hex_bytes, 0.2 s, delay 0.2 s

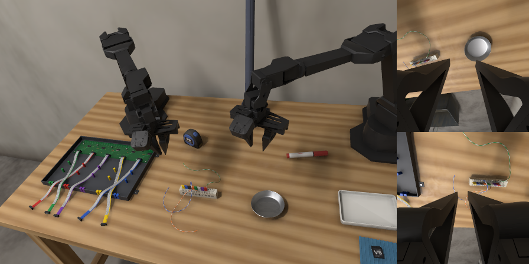R -215 627 673, 6 100 -5, 99 -6 -13, 14. L 68 592 615, -9 99 -6, 81 4 -58, 36. Camera 795, -10 64 76, 99 16 0

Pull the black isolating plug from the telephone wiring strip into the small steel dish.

7E67C3872761784658CAA7C17D88EA8A474497E745
